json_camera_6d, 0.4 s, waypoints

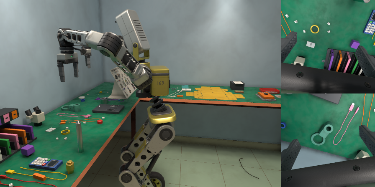R -383 -205 1513, 1 97 26, 34 24 -91, 110. L -361 -84 1060, 1 96 26, -25 26 -93, 110. Base. Camera 540, -1 -97 -26
{"right": {"position": [-0.383, -0.205, 1.513], "rotation": [0.939, -0.100, 0.329, 0.344, 0.241, -0.907], "gripper": 0.110}, "left": {"position": [-0.361, -0.084, 1.060], "rotation": [0.967, 0.056, -0.247, -0.253, 0.256, -0.933], "gripper": 0.110}, "base": [0.000, 0.000, 0.000]}

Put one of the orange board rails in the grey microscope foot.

{"right": {"position": [-0.383, -0.171, 1.522], "rotation": [0.939, -0.100, 0.329, 0.344, 0.241, -0.908], "gripper": 0.110}, "left": {"position": [-0.361, -0.050, 1.069], "rotation": [0.967, 0.055, -0.247, -0.253, 0.257, -0.933], "gripper": 0.110}, "base": [0.000, 0.000, 0.000]}
